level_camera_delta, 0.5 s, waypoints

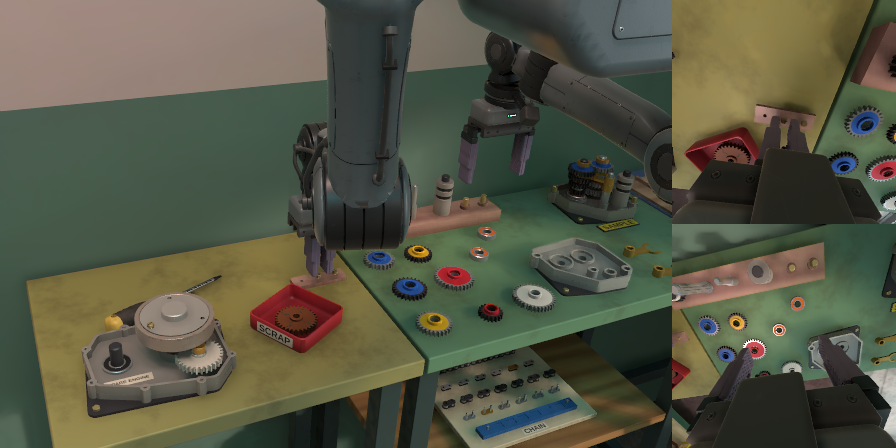R 293 526 1129, 0 100 0, 91 0 41, 94. L 9 649 1000, 0 100 0, 91 0 42, 14. Base. Camera 682, 3 50 87, 100 -5 0

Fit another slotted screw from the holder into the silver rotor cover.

R500500500 L500512502500500500496 B500500500
